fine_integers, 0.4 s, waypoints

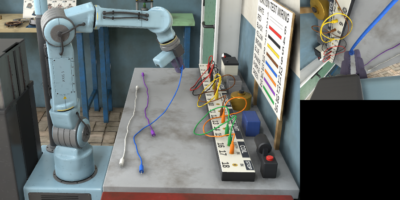R 455 68 163, 39 22 -89, -70 -56 -44, 10. Base. Camera 412 -1302 597, -5 92 -38, 100 4 -1
45482,6825,16331,-24532,12090,-3718,1033,0,0,0

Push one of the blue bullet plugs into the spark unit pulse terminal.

48158,1204,17378,-27307,7584,-6877,0,0,6,0
